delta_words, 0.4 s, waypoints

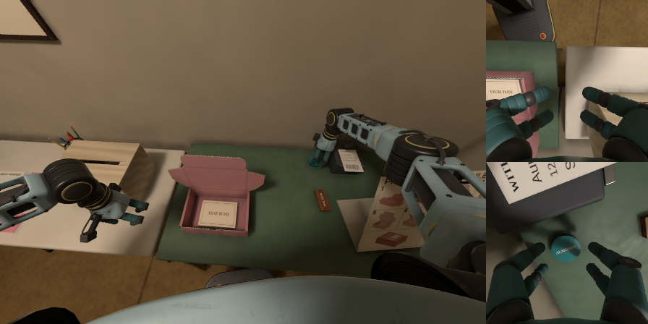R 335 649 484, -1 100 0, -34 0 -94, 61, tips 19 -39 131, 19 38 131, -19 39 131, -19 -38 131. L -333 531 171, 0 100 0, -100 0 6, 36, tips 19 26 110, 19 -26 111, -19 -26 110, -19 26 110. Base. Head -8 55. Camera 703, 0 82 57, 100 0 0

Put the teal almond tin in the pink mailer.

R down 39 away 1 tipaway 0 open 3t500499500i500502500m500502500r500498500 L right 0t500500500i500500500m500500500r500500500 B500500500 E500500
